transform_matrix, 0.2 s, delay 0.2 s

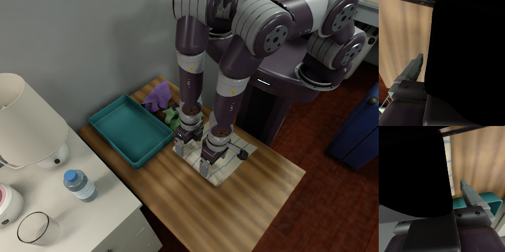R 383 -44 66, 6 0 -100, 100 0 6, 89. L 382 70 63, 6 0 -100, -100 0 -6, 90. Base. Camera 706 275 790, -43 -42 -80, -68 73 -2
right matrix: -0.002 0.998 0.063 0.383 1.000 0.002 -0.002 -0.044 -0.002 0.063 -0.998 0.066; gripper: 0.089
left matrix: -0.001 -0.998 0.058 0.382 -1.000 0.001 -0.001 0.070 0.001 -0.058 -0.998 0.063; gripper: 0.090
base: 0.000 0.000 0.000

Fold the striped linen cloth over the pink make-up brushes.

right matrix: -0.002 0.999 0.052 0.384 1.000 0.002 -0.003 -0.044 -0.003 0.052 -0.999 0.064
left matrix: -0.001 -0.999 0.048 0.382 -1.000 0.000 -0.003 0.070 0.003 -0.048 -0.999 0.060
